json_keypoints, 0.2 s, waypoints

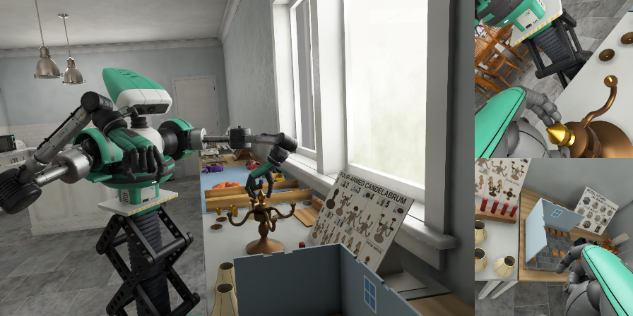R 436 -335 384, -1 0 -100, 98 18 -1, 40, tips 15 9 117, 15 85 118, 6 43 74, -10 40 66, -22 39 59. L 501 134 215, 0 0 -100, 94 35 0, 36, tips 15 -22 124, 24 -72 125, 6 -72 125, -10 -41 64, -22 -40 57. Base. Camera 1044 -833 538, -54 83 -16, 84 54 -8
{"right": {"points": [436.7, -335.6, 503.6, 406.1, -340.6, 383.8, 465.6, -329.8, 383.4], "thumb": [15.0, 8.6, 116.8], "index": [15.2, 85.0, 117.8], "middle": [6.4, 43.1, 73.8], "ring": [-9.8, 39.9, 66.1], "little": [-21.7, 39.0, 59.2]}, "left": {"points": [501.8, 134.1, 334.9, 527.5, 143.7, 214.8, 475.4, 124.1, 215.0], "thumb": [15.4, -21.6, 124.3], "index": [24.0, -72.4, 125.2], "middle": [6.0, -72.2, 125.0], "ring": [-9.7, -40.6, 63.6], "little": [-21.8, -39.5, 57.2]}, "base": [0.0, 0.0, 0.000]}

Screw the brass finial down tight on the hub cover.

{"right": {"points": [436.6, -335.3, 503.7, 406.0, -340.4, 383.9, 465.6, -329.6, 383.6], "thumb": [14.9, 8.5, 116.8], "index": [15.2, 84.5, 117.8], "middle": [6.4, 43.6, 73.4], "ring": [-9.8, 40.2, 65.9], "little": [-21.4, 39.0, 58.9]}, "left": {"points": [502.1, 134.0, 334.6, 525.7, 148.0, 214.5, 477.7, 119.5, 214.7], "thumb": [15.1, -21.4, 124.3], "index": [24.0, -72.3, 125.2], "middle": [6.0, -72.3, 124.9], "ring": [-9.7, -40.6, 65.7], "little": [-21.7, -39.6, 58.4]}, "base": [0.0, -0.1, 0.000]}
